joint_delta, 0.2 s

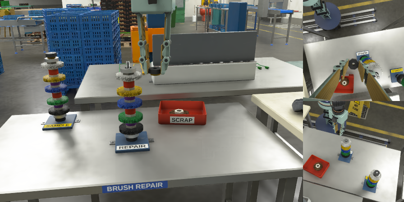R joints -28 36 101 0 44 -134, 715 358 300, 0 0 -100, 32 95 0, 40. Torso joints 160. Camera -149 468 505, 93 -10 -35, -12 -99 -2

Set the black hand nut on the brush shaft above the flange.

R496498464507538414491
